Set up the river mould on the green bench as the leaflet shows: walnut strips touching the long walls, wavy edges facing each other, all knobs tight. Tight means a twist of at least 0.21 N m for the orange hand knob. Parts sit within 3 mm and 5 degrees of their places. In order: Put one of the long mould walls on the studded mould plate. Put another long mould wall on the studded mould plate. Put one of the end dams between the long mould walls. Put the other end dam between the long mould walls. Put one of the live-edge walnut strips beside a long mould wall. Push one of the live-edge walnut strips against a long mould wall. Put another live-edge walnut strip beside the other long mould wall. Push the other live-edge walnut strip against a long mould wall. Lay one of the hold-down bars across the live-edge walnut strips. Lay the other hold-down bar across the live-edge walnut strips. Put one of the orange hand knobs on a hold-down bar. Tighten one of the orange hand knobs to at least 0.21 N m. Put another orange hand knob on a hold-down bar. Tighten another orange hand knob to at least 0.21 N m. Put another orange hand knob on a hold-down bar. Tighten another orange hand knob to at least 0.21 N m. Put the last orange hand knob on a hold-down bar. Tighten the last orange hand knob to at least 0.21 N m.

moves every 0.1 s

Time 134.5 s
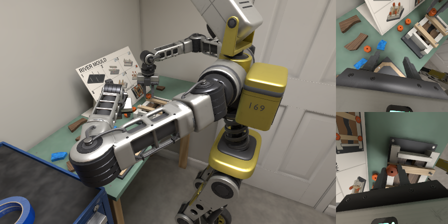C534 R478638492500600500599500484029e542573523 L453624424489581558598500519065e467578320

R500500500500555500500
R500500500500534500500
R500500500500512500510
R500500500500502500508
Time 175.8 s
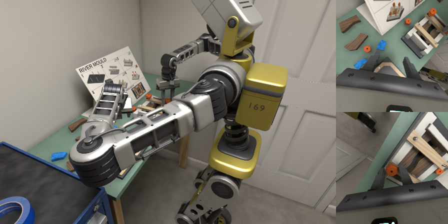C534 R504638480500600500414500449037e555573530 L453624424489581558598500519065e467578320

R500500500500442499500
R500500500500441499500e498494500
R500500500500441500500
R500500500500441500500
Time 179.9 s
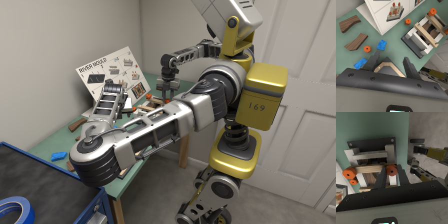C534 R504638480500600500596500471040e556582529 L453624424489581558598500519065e467578320

R500500500
hold
hold
hold
R500489501500499500500 L492506501499497500497
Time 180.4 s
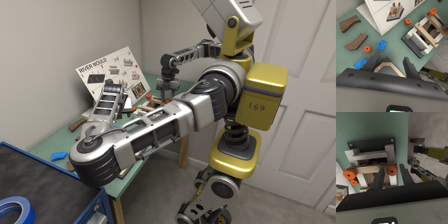C534 R504638480500600500596500471042e556582529 L452624424489581558598500519065e467578320

R499478506501497500500 L482513503499494500491
R497474522506489499500 L473520504499492499500
R495476538510481498500 L467524505499490499494
R493478548512477499500 L464526505499488500500
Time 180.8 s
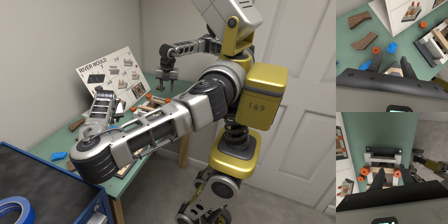C534 R502627492500599510600501491042e558576530 L439633426482582554595499533050e465581325

R493481551514475500500 L464526505499488500496
R492482552515474501500 L468524505499490500500
R491482552514474502500 L474520504499492500500
R491481552513474503500 L484516502499495500500
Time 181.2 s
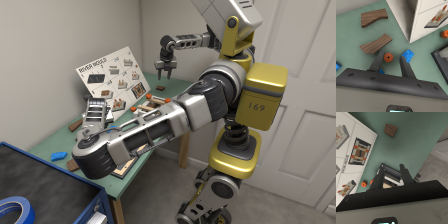C534 R497619515489595529595502530042e565570533 L426643427475583550589499545046e462586331

R490481550513474504500 L492513501500497501500
R489481549513474506500 L497508500
R489482548513474507500 L500504500
R491483543511477507500
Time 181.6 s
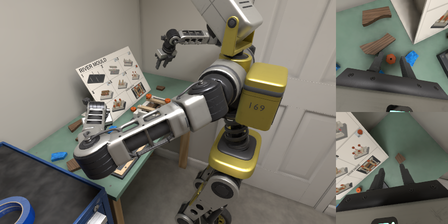C534 R492610536467587538577501564042e578568534 L425646427474583549588500547046e462588333

R492485535508481506500 L500500500
R494489525506486505500
R496493517504490504500
R498497509502495502500
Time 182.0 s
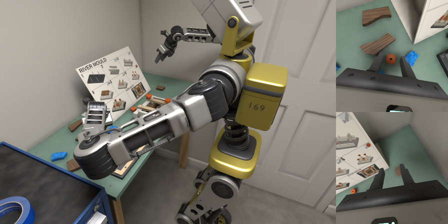C534 R490606546454581537563500578042e586568534 L425646427474583549588500547046e462588333

hold
hold
hold
hold
L500500500500500500497
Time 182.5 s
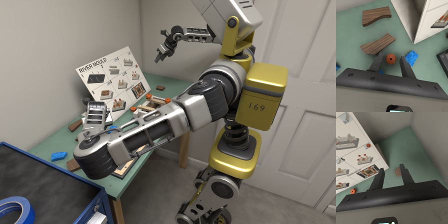C534 R489606546454581537563500578042e586568534 L425646427474583549588500547046e462588332

L500502500
L500504500500501500500
L501505500
L500505500500501500500
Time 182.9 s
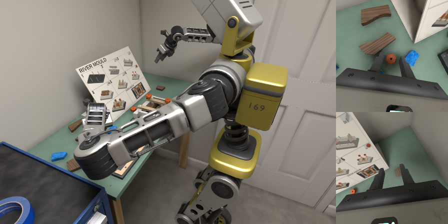C534 R489606546454581537563500578042e586568534 L425648427474583550589500546043e462588333

L500506500
L500506500500500499497
L500505500
L500504500500500500500
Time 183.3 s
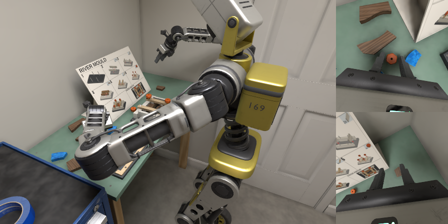C534 R489606546454581537563500578042e586568534 L425650427475583550589499546040e462589333

L500505500
L500505500
L500505500
L500504500
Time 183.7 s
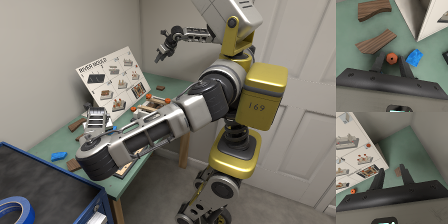C534 R489606546454581537563500578042e586568534 L425652427475583550589500546040e463590333

L500503500
hold
hold
L500500500500500500460
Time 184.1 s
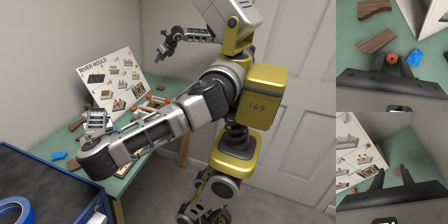C534 R489606546454581537563500578042e586568534 L425653427475583550589500546040e463590334

hold
hold
hold
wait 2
L501489500500501500500
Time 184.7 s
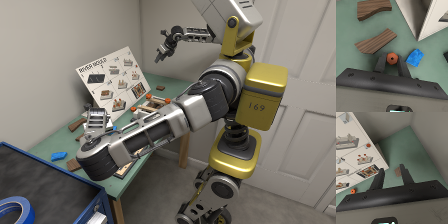C534 R489606546454581537563500578042e586568534 L425652427475583550589500546030e463590334

L505479502500503500500e497488497
Re500496500 L519477509500510500500e497491500
L535481517500518500500e497493503
L544486521500523500500
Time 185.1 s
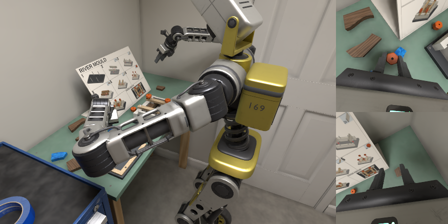C534 R489606546454581537563500578042e586567534 L436643432484583554596500528030e462586333

L546489522500524500500
L548491522500525500500
L548490522500525500500
L548490521500525499500
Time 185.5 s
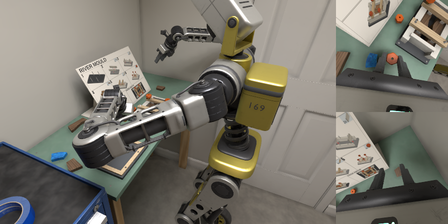C534 R489606546454581537563500578042e586567534 L457639443505583556599500490030e459586339

L548490521500525499500
L547490521500525500500
L547490520500524500500
L546490519500524500500e495497533
